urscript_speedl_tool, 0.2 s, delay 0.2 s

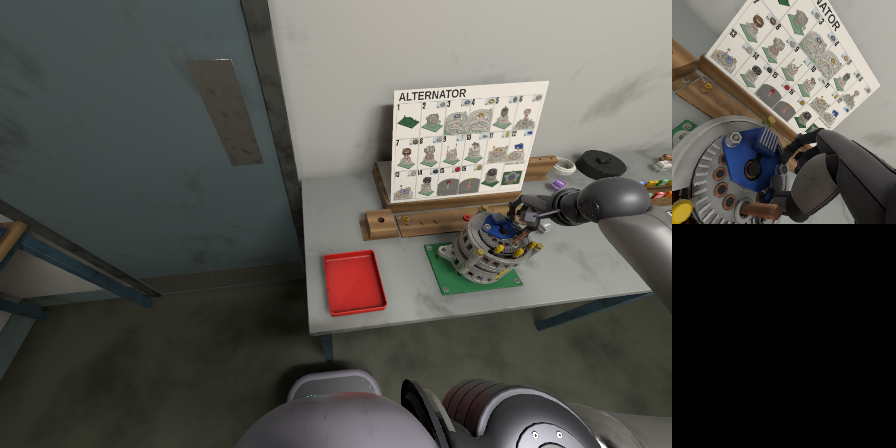R 403 451 318, -1 100 -7, 17 7 98, 9, tips 14 23 90, 17 52 92, 5 38 53, -9 35 48. Base. Head -6 54. Camera 616, 0 81 58, 100 0 0

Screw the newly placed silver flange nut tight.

speedl(in_tool([-0.002, 0.006, -0.003, -0.03, -0.01, -0.03]), a=5)
rq_move(225)
set_thumb([0.000, 0.000, 0.000])
set_index([0.000, 0.000, 0.000])
set_middle([0.000, 0.000, 0.000])
set_ring([0.000, 0.000, 0.000])
set_base([0.000, 0.000, 0.00])
set_head([0.00, 0.00])
